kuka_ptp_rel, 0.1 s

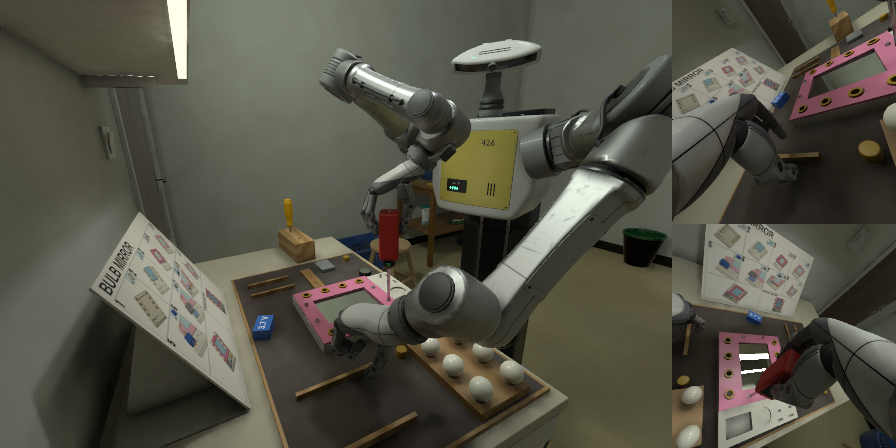R joints 118 26 -97 95 -87 95 -42, 523 26 219, 0 1 -100, 62 -78 0, 36, tips 14 25 134, 25 77 136, 7 78 135, -12 75 131. L joints 95 46 -134 83 41 31 50, 715 120 48, 7 -25 -97, -27 93 -26, 27, tips 14 -21 134, 16 -81 135, 7 -47 80, -11 -43 71. Torso joints 685. Base. Camera 1000 444 426, -59 -75 -29, -77 63 -5

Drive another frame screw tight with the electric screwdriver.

R: PTP_REL {A1 0.27, A2 0.21, A3 0.22, A4 -0.10, A5 0.23, A6 0.25, A7 -0.47}
R: GRIP(20.5)
L: GRIP(27.1)
